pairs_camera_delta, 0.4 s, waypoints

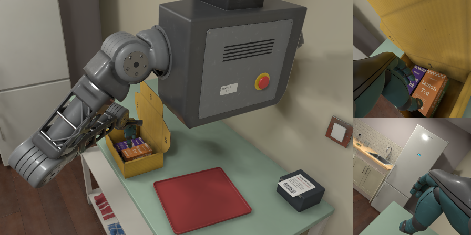R -175 -209 1148, -41 57 72, -59 -76 27, 66, tips 16 6 124, 21 87 125, 4 87 125, -13 87 122. L -181 93 1242, 3 83 55, -6 56 -83, 42, tips 15 -17 125, 21 -74 126, 4 -74 126, -13 -75 122. Base. Camera 865, 5 -84 -53

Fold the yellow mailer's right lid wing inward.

R: position x=+0 y=+1 z=+0 rotation rx=-0.1 ry=-0.1 rz=+0.2 grip=+1 thumb thumb_x=-1 thumb_y=-3 thumb_z=+0 index index_x=+0 index_y=+3 index_z=+0 middle middle_x=+0 middle_y=+3 middle_z=+0 ring ring_x=+0 ring_y=+3 ring_z=+0 | L: position x=-13 y=+4 z=-9 rotation rx=-0.3 ry=+13.9 rz=+10.5 grip=-2 thumb thumb_x=+0 thumb_y=-3 thumb_z=-1 index index_x=+1 index_y=+0 index_z=+0 middle middle_x=+0 middle_y=+0 middle_z=-1 ring ring_x=+0 ring_y=+0 ring_z=+0 | base forward=+0 left=+0 turn_left=+0.0
